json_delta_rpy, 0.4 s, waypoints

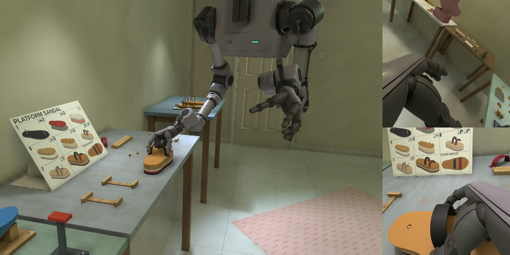R 263 -300 66, 60 33 -73, 42 -91 -6, 53, tips 12 0 124, 25 93 126, 5 45 63, -12 43 56, -28 40 51. L 407 310 352, 84 -29 -45, -22 -95 20, 96, tips 15 12 123, 26 -105 124, 5 -106 125, -16 -106 122, -40 -102 103. Base. Camera 1118 669 526, -72 -65 -26, -67 74 3

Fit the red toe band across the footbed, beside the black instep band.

{"right": {"position": {"x": 0.8, "y": -4.5, "z": 31.6}, "rotation": {"roll": -0.1, "pitch": 0.0, "yaw": -0.9}, "grip": 0.59, "thumb": {"thumb_x": 2.5, "thumb_y": -3.9, "thumb_z": 0.0}, "index": {"index_x": 0.0, "index_y": 4.1, "index_z": 0.0}, "middle": {"middle_x": 0.0, "middle_y": -1.6, "middle_z": 10.7}, "ring": {"ring_x": 0.2, "ring_y": -1.9, "ring_z": 8.8}, "little": {"little_x": 0.2, "little_y": -1.6, "little_z": 6.5}}, "base": {"forward": 0.2, "left": 0.0, "turn_left": 0.0}}
